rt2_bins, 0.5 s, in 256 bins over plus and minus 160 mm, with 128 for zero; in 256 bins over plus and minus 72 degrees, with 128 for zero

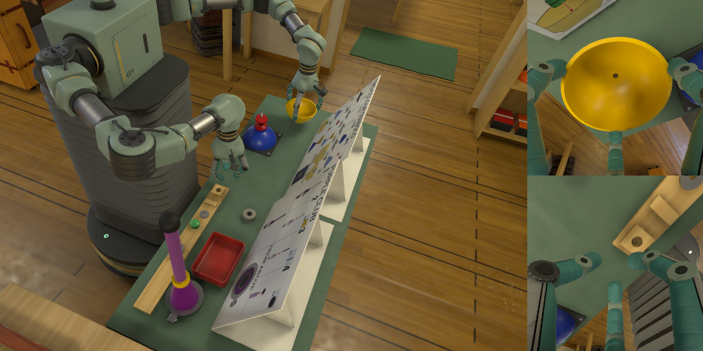R 465 -114 77, 0 0 -100, -99 -14 0, 34, tips 0 -25 146, 21 12 146, -21 13 146. L 564 284 89, 0 0 -100, 0 -100 0, 110, tips 0 66 147, 54 -31 147, -54 -30 147. Base. Camera 810 -808 915, -21 64 -74, 92 38 7

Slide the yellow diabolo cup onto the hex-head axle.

0 119 52 108 128 128 158 200 128 129 128 127 127 128 129 128 128 86 70 187 128 128 128 85 128 127 128 129 128 128 128 128 128 128 128 128
